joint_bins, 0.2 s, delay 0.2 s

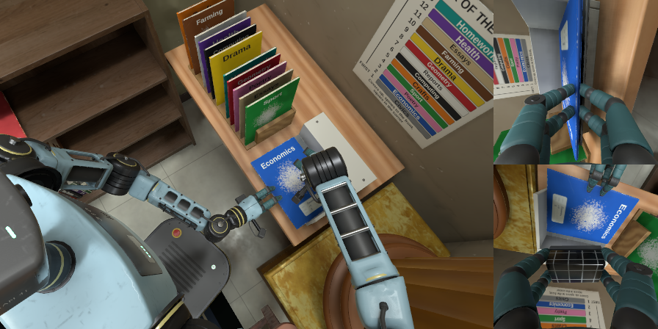R joints 120 49 -125 110 -94 62 151, 537 -201 1009, 34 -1 -94, 2 100 0, 68, tips 19 -42 132, 19 42 132, -19 42 132, -19 -42 132. L joints 25 -3 -84 74 -49 -61 90, 463 -144 813, 90 -26 -34, -33 9 -94, 0, tips 19 8 131, 19 -7 130, -19 -7 130, -19 9 131. Torso joints 726. Base. Camera 239 -181 1724, 25 18 -95, 65 -76 3

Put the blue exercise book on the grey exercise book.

128 128 128 128 128 128 128 120 128 128 128 128 128 128 128 128 128 128 128 128 128 128 128 127 127 128 129 0 128 143 134 128 107 141 128 109 138 128 149 139 128 128 128 128
